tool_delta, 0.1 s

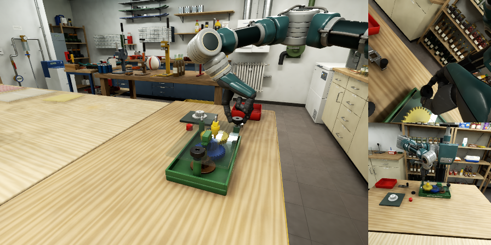R 154 199 520, -1 100 -1, 99 1 -11, 12, tips 17 28 124, 15 67 125, 6 45 63, -10 43 56, -22 42 51. Base. Camera 290, 0 37 93, 100 1 0

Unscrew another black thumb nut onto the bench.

R501500496499501467488t500515495i502484495m500500500r500500500l500500500 B500500500
